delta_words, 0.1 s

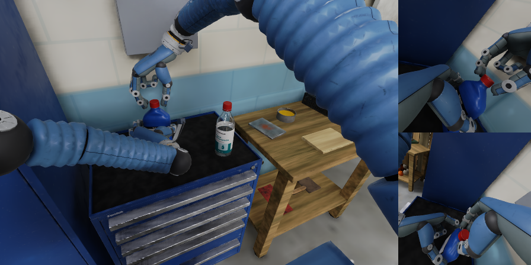R -183 373 741, 0 100 0, -100 0 -8, 49, tips 26 37 198, 42 112 200, 11 112 200, -18 64 106. L -183 496 740, 8 30 95, 100 0 -8, 108, tips 26 -8 198, 41 -142 200, 11 -141 200, -19 -69 90. Camera 1563, 0 58 81, 100 0 0

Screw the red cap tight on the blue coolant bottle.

R right 0t500500500i500500500m500500500r500500499 L up 1 close 15t502478500i499509500m500512499r500500500
